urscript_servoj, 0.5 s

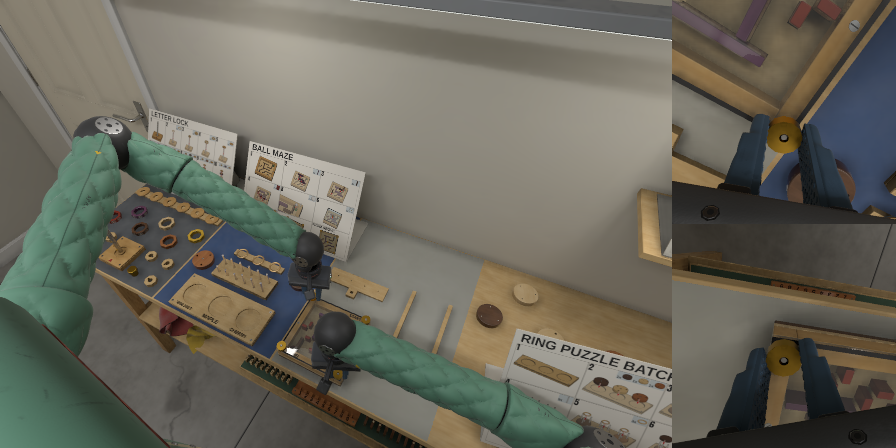R joints 56 34 -85 131 -121 97 71, 464 -11 55, 0 0 -100, -40 92 0, 24. L joints 100 40 -128 118 80 -59 -82, 631 158 55, 0 0 -100, -33 94 0, 24. Torso joints 784. Base. Camera 148 -209 989, 59 34 -73, 47 -88 -4
servoj([0.9720, 0.5856, -1.4826, 2.2914, -2.1202, 1.6998, 1.2364]) # right
rq_move(200) # right
servoj([1.7373, 0.6911, -2.2331, 2.0631, 1.4049, -1.0239, -1.4268]) # left
rq_move(200) # left
set_torso([0.784])
set_base([0.000, 0.000, 0.0000])

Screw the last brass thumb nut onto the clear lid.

servoj([0.7981, 0.5566, -1.3025, 2.2925, -2.1943, 1.8415, 2.2504]) # right
rq_move(254) # right
servoj([1.7931, 0.6569, -2.2995, 2.0639, 1.4325, -0.9707, -2.5264]) # left
rq_move(254) # left
set_torso([0.780])
set_base([0.000, 0.000, 0.0001])
